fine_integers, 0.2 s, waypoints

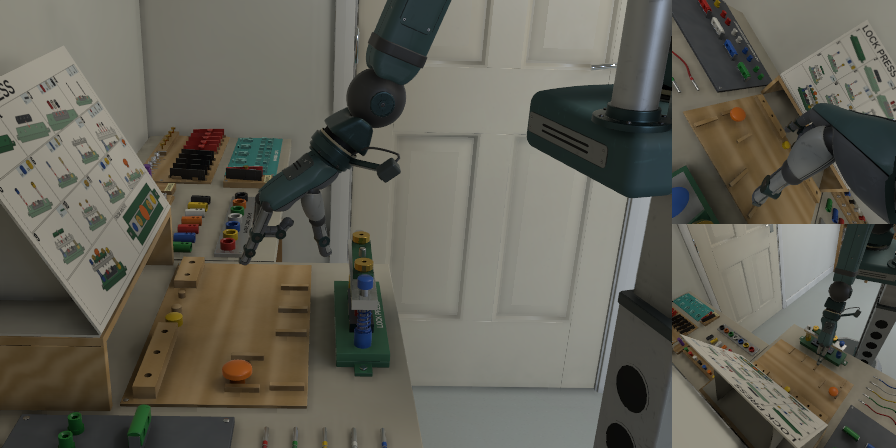R 115 548 139, 12 2 -99, -4 100 2, 67, tips 15 -10 124, 17 102 125, 6 44 79. Base. Camera -808 759 558, 89 -27 -37, -28 -96 3
11455,54803,13861,-616,30195,309,6736,1523,-951,12388,1655,10210,12507,569,4359,7914,0,0,0

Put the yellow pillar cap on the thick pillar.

11434,54834,13839,-625,30203,310,7005,1528,-1188,12346,1597,10521,12383,606,4319,7634,-9,0,3
